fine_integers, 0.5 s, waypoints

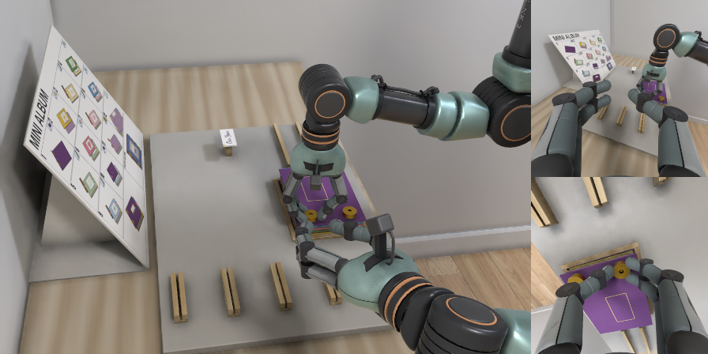R 408 -220 859, 0 0 -100, 97 -25 0, 14, tips 0 -15 145, 12 16 146, -12 15 146. L 474 41 1045, 28 -94 -20, -96 -29 0, 23, tips 0 21 145, 12 -20 146, -12 -19 146. Base. Camera 669 601 1554, -17 -79 -59, -98 18 3
40814,-21977,85892,24863,19177,-19,1359,0,-1523,14452,1152,1579,14570,-1152,1512,14551,47381,4121,104512,15872,-11781,12976,2313,0,2077,14481,1152,-1959,14628,-1151,-1934,14616,0,0,0

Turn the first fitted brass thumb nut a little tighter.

40835,-22049,85718,27665,14914,51,3,0,611,13388,1151,21,13960,-1151,-131,13861,47437,4088,104485,15881,-11788,12968,2324,0,2087,14479,1151,-1970,14623,-1152,-1944,14611,0,-4,2
